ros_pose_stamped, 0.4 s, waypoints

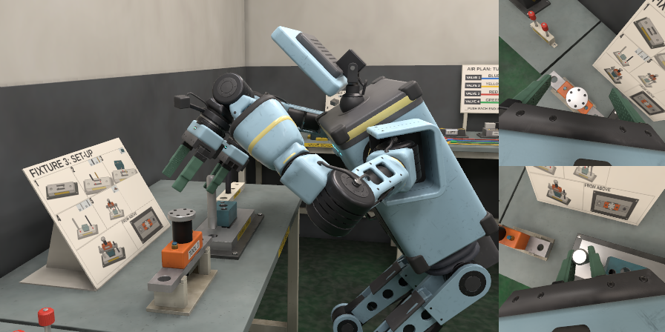R 529 175 167, 56 17 -81, 30 -95 1, 24. L 578 424 254, 59 20 -78, 33 -94 1, 110. Base. Camera 411 1386 490, 1 -98 -22, -100 -1 -1
right_pose: {position: {x: 0.5290, y: 0.1752, z: 0.1669}, orientation: {x: -0.940, y: -0.147, z: -0.305, w: 0.042}}
right_gripper: {position: 0.0236}
left_pose: {position: {x: 0.5779, y: 0.4241, z: 0.2537}, orientation: {x: -0.931, y: -0.159, z: -0.324, w: 0.051}}
left_gripper: {position: 0.1100}
base: {forward: 0.0000, left: 0.0000, turn_left: 0.000}

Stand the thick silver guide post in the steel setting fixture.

right_pose: {position: {x: 0.5278, y: 0.1759, z: 0.1525}, orientation: {x: -0.938, y: -0.151, z: -0.308, w: 0.045}}
right_gripper: {position: 0.0124}
left_pose: {position: {x: 0.5774, y: 0.4234, z: 0.2537}, orientation: {x: -0.931, y: -0.159, z: -0.325, w: 0.051}}
base: {forward: -0.0001, left: 0.0001, turn_left: 0.000}
